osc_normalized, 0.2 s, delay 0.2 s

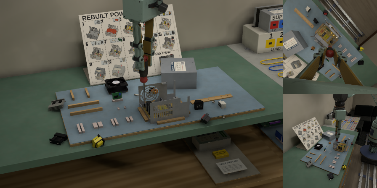R 831 616 212, 3 0 -100, -20 98 -1, 31. Base. Camera -223 1558 816, 67 -59 -46, -67 -74 -3

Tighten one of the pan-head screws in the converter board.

[0.004, 0.005, 0.000, -0.003, 0.004, -0.471, 0.76, 0.000, 0.000, 0.000]
